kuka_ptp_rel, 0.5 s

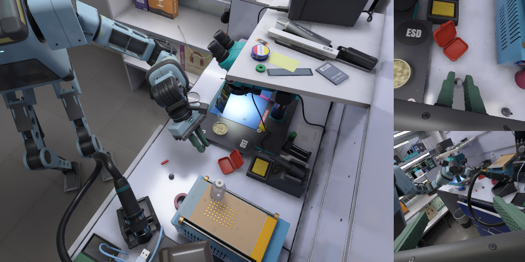R joints 78 29 -20 104 -66 80 -29, 489 -90 289, -13 97 -19, 97 9 -21, 110. L joints 31 54 12 114 31 -86 -135, 494 557 67, 50 36 -79, 59 -81 1, 17. Torso joints 336. Camera 888 399 766, -54 19 -82, 31 95 1

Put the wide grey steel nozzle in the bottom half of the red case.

R: PTP_REL {A1 0.01, A2 -0.02, A3 -0.03, A4 -0.08, A5 -0.02, A6 0.01, A7 -0.04}
L: PTP_REL {A1 5.88, A2 0.73, A3 -3.10, A4 -9.04, A5 -0.07, A6 4.05, A7 -2.85}
L: GRIP(12.1)
